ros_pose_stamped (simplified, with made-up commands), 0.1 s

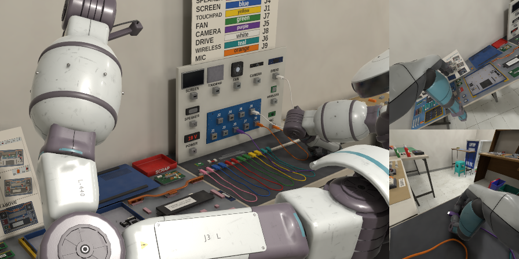R 780 -636 -2, 31 -39 -86, -76 -64 1, 0, tips 25 44 131, 28 73 134, 9 54 81. L 608 461 482, 0 0 -100, -100 0 0, 119, tips 21 14 152, 30 -130 154, 6 -130 154. Base. Camera -397 959 887, 72 -58 -38, -63 -78 1
right_pose: {position: {x: 0.7802, y: -0.6364, z: -0.0019}, orientation: {x: 0.876, y: -0.406, z: 0.233, w: 0.116}}
right_gripper: {position: 0.0000}
right_thumb: {thumb_x: 0.0253, thumb_y: 0.0440, thumb_z: 0.1315}
right_index: {index_x: 0.0276, index_y: 0.0731, index_z: 0.1340}
right_middle: {middle_x: 0.0089, middle_y: 0.0543, middle_z: 0.0813}
left_pose: {position: {x: 0.6083, y: 0.4611, z: 0.4823}, orientation: {x: -0.707, y: 0.707, z: 0.000, w: 0.000}}
left_gripper: {position: 0.1190}
left_thumb: {thumb_x: 0.0215, thumb_y: 0.0137, thumb_z: 0.1519}
left_index: {index_x: 0.0299, index_y: -0.1297, index_z: 0.1536}
left_middle: {middle_x: 0.0058, middle_y: -0.1302, middle_z: 0.1545}
base: {forward: 0.0000, left: 0.0000, turn_left: 0.000}

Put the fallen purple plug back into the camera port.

right_pose: {position: {x: 0.7805, y: -0.6372, z: -0.0033}, orientation: {x: 0.877, y: -0.405, z: 0.232, w: 0.116}}
right_thumb: {thumb_x: 0.0253, thumb_y: 0.0505, thumb_z: 0.1298}
right_index: {index_x: 0.0286, index_y: 0.0663, index_z: 0.1316}
right_middle: {middle_x: 0.0089, middle_y: 0.0558, middle_z: 0.0788}
left_pose: {position: {x: 0.6089, y: 0.4607, z: 0.4822}, orientation: {x: -0.707, y: 0.707, z: 0.000, w: 0.000}}
base: {forward: 0.0001, left: 0.0000, turn_left: 0.000}
